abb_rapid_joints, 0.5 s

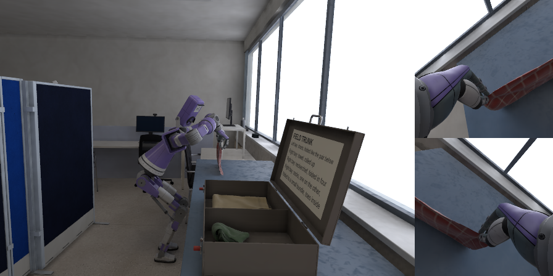R joints 147 65 -80 125 92 -96 59, 440 -218 211, -18 0 -98, 98 0 -18, 0, tips 15 43 123, 21 55 126, 4 54 124, -13 50 122. L joints 144 49 -76 125 90 -99 75, 440 126 210, -17 0 -98, -98 0 17, 0, tips 15 -42 123, 22 -54 126, 4 -53 124, -13 -49 122. Torso joints 288. Base. Camera 307 -2293 543, 1 99 -12, 100 -1 3
T_ROB_R: MoveAbsJ [147.4,65.3,-80.4,124.9,91.5,-95.8,59.4], vmax, fine, tool0;
T_ROB_R: g_MoveTo 0.0;
T_ROB_R: Set_thumb [15.2,43.0,122.7];
T_ROB_R: Set_index [20.7,55.0,125.6];
T_ROB_R: Set_middle [4.3,53.6,124.1];
T_ROB_R: Set_ring [-12.7,49.9,122.0];
T_ROB_L: MoveAbsJ [143.8,49.1,-76.3,124.8,89.9,-98.9,75.1], vmax, fine, tool0;
T_ROB_L: g_MoveTo 0.0;
T_ROB_L: Set_thumb [14.9,-42.0,123.1];
T_ROB_L: Set_index [21.5,-54.2,125.7];
T_ROB_L: Set_middle [3.9,-53.4,124.4];
T_ROB_L: Set_ring [-12.7,-49.0,122.0];
Set_torso [287.8];
Set_base [0.0,0.0,0.0];

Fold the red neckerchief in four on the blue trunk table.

T_ROB_R: MoveAbsJ [143.6,65.0,-82.1,123.8,86.7,-92.1,58.4], vmax, fine, tool0;
T_ROB_R: Set_thumb [16.3,52.9,118.8];
T_ROB_R: Set_index [20.1,46.0,122.2];
T_ROB_R: Set_middle [4.4,52.3,124.1];
T_ROB_R: Set_ring [-12.7,50.2,122.0];
T_ROB_L: MoveAbsJ [140.3,48.4,-78.5,123.0,84.9,-96.5,73.3], vmax, fine, tool0;
T_ROB_L: g_MoveTo 0.3;
T_ROB_L: Set_thumb [16.3,-51.8,119.7];
T_ROB_L: Set_index [20.5,-45.3,122.4];
T_ROB_L: Set_middle [4.1,-51.3,123.4];
Set_base [0.0,-0.1,0.0];
